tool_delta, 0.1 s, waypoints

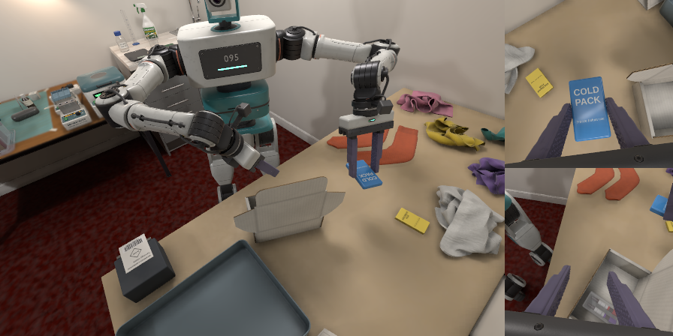R 4 478 474, 47 81 35, 60 0 -80, 62. L 285 496 451, 8 92 -37, -98 0 -22, 58. Base. Camera 676, -6 71 70, 100 8 0

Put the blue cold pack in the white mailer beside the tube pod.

R458512457492500512500 L469560512500499500498 B500500500
